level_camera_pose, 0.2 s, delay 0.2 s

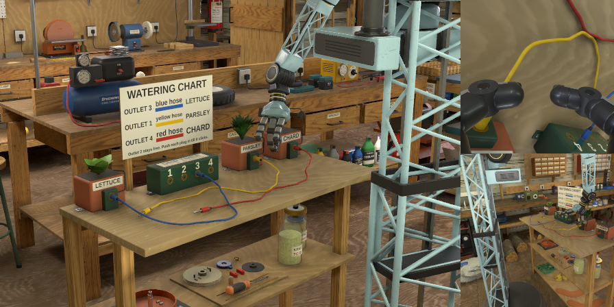R 151 638 2346, -12 89 -45, -21 -46 -86, 25, tips 0 -26 157, 30 125 157, 0 23 160, -30 124 157. Base. Camera 735, 0 27 96, 100 0 0
R538659837488589455479454414025t500500500i500500500m500500500r500500500 B500500500

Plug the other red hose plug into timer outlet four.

R524659814500594465502465406026t500499500r500499501
